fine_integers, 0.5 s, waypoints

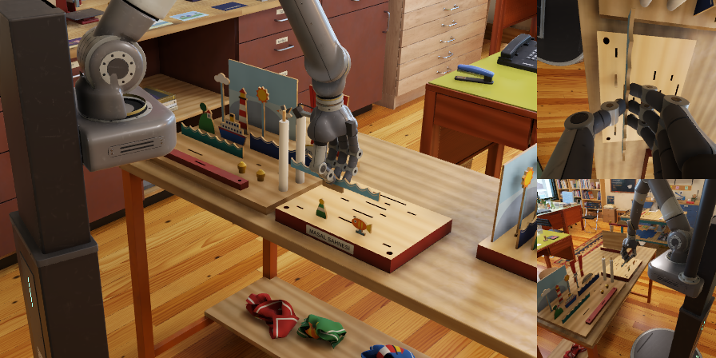R 521 -127 150, 13 4 -99, 95 28 13, 0, tips 0 -12 174, 30 10 178, 0 10 178, -30 10 178. Base. Camera -412 -1423 917, 45 77 -44, 86 -50 0
52141,-12652,15012,18276,24518,1617,0,0,-1161,17428,3034,1007,17760,0,1011,17764,-3034,1000,17781,0,0,0

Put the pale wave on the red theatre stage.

54279,-16371,9216,18258,24437,1631,0,0,1520,15839,3034,-553,17039,0,-571,17071,-3034,-647,17029,-8,1,-2
